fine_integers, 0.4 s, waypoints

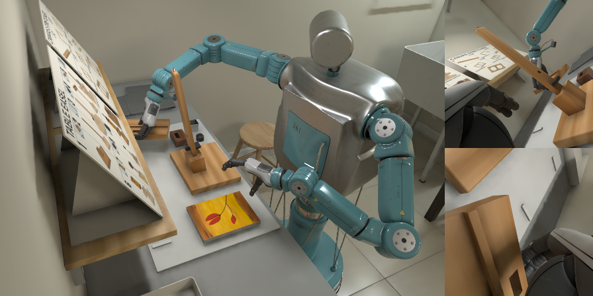R 577 -454 121, 39 -48 -79, 48 83 -28, 53, tips 16 13 125, 22 82 125, 4 79 125. L 431 14 158, 26 -51 -82, -37 73 -57, 96, tips 15 12 123, 21 -106 124, 4 -106 125. Camera 957 651 895, -46 -65 -60, -84 55 5
57658,-45379,12078,5552,25057,-5607,5269,1622,1314,12453,2185,8236,12549,360,7932,12512,43051,1387,15802,-6659,27908,-8791,9600,1516,1196,12310,2121,-10564,12425,407,-10617,12530

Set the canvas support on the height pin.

55418,-45032,16032,9648,24391,-6750,3818,1720,5515,11153,2066,5321,11939,405,6420,12130,43030,1391,15787,-6662,27909,-8789,9600,1513,1192,12311,2123,-10561,12426,407,-10614,12531
